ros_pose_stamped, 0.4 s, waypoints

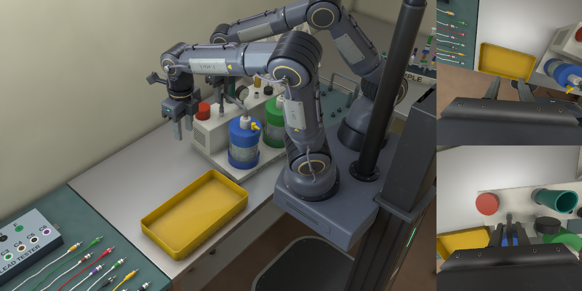R 476 91 225, 0 0 -100, -10 -100 0, 27. L 350 378 324, -1 0 -100, 17 -99 0, 39. Base. Camera -383 999 1121, 52 -54 -66, -72 -70 0
right_pose: {position: {x: 0.4758, y: 0.0906, z: 0.2247}, orientation: {x: -0.999, y: 0.050, z: 0.000, w: 0.002}}
right_gripper: {position: 0.0271}
left_pose: {position: {x: 0.3499, y: 0.3775, z: 0.3238}, orientation: {x: 0.996, y: 0.086, z: -0.003, w: 0.001}}
left_gripper: {position: 0.0386}
base: {forward: 0.0000, left: 0.0000, turn_left: 0.000}

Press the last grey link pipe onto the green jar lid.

right_pose: {position: {x: 0.4757, y: 0.0907, z: 0.2446}, orientation: {x: -0.999, y: 0.050, z: 0.000, w: 0.001}}
left_pose: {position: {x: 0.3501, y: 0.3776, z: 0.3235}, orientation: {x: 0.996, y: 0.086, z: -0.003, w: 0.001}}
base: {forward: -0.0001, left: 0.0000, turn_left: 0.000}
